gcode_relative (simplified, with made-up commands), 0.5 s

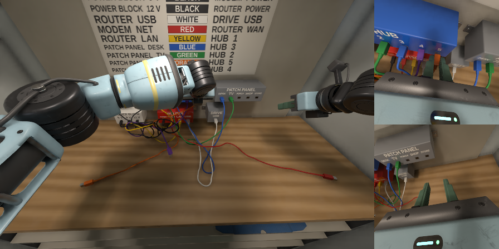R 584 -349 225, 77 8 -64, 9 -100 -1, 34. L 690 -37 191, 71 -1 -70, 0 -100 2, 14. Base. Head 0 40. Camera 186 1 475, 77 0 -64, 0 -100 0

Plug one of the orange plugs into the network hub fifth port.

T2 G91 G1 X-6.2 Y0.3 Z0.0 A0.3 B0.5 C0.0 S0.0
